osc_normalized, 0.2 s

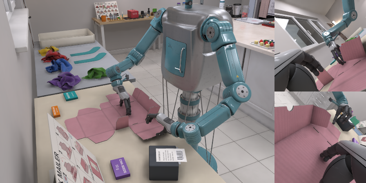R 439 -25 17, 1 0 -100, 0 100 0, 96, tips 15 -10 124, 21 104 125, 5 101 125. L 414 264 58, 26 -65 -72, -26 67 -70, 58, tips 13 -7 124, 21 -80 125, 4 -80 125. Base. Camera 890 1107 718, -38 -81 -44, -90 44 -3

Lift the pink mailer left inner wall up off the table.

[0.000, -0.005, -0.002, 0.000, 0.000, 0.000, -1.00, 0.000, 0.000, 0.000, 0.000, 0.000, 0.000, 0.000, 0.007, 0.000, 0.000, -0.048, 0.084, 0.000, 0.000, 0.000, 0.09, 0.004, -0.017, -0.001, 0.000, 0.000, 0.000, 0.000, 0.000, 0.000, 0.000, 0.000, 0.000]
